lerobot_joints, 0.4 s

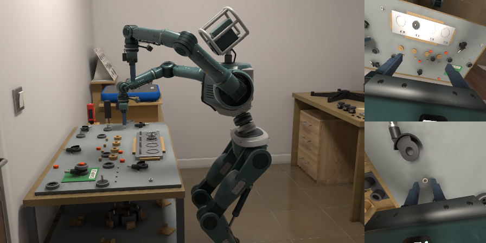R joints 99 37 -120 64 -72 72 -157, 580 -309 54, 0 0 -100, 0 100 0, 31. L joints 135 12 -119 63 -45 97 -138, 504 89 367, 0 0 -100, 0 100 0, 110. Torso joints 340. Base. Camera 448 1873 585, -9 -97 -24, -99 10 -2
{"right_j1.pos": 99.4, "right_j2.pos": 36.9, "right_j3.pos": -119.6, "right_j4.pos": 64.2, "right_j5.pos": -72.3, "right_j6.pos": 72.1, "right_j7.pos": -157.4, "right_grip.pos": 28, "left_j1.pos": 134.5, "left_j2.pos": 12.2, "left_j3.pos": -118.7, "left_j4.pos": 62.9, "left_j5.pos": -44.6, "left_j6.pos": 97.1, "left_j7.pos": -137.8, "left_grip.pos": 100, "t1.pos": 340.4, "forward.pos": 0.0, "left.pos": 0.0, "turn_left.pos": 0.0}

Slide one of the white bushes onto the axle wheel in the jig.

{"right_j1.pos": 96.5, "right_j2.pos": 36.3, "right_j3.pos": -119.6, "right_j4.pos": 62.9, "right_j5.pos": -73.0, "right_j6.pos": 69.8, "right_j7.pos": -157.8, "right_grip.pos": 28, "left_j1.pos": 134.5, "left_j2.pos": 12.2, "left_j3.pos": -118.7, "left_j4.pos": 62.9, "left_j5.pos": -44.6, "left_j6.pos": 97.1, "left_j7.pos": -137.8, "left_grip.pos": 100, "t1.pos": 340.4, "forward.pos": 0.1, "left.pos": 0.0, "turn_left.pos": 0.0}
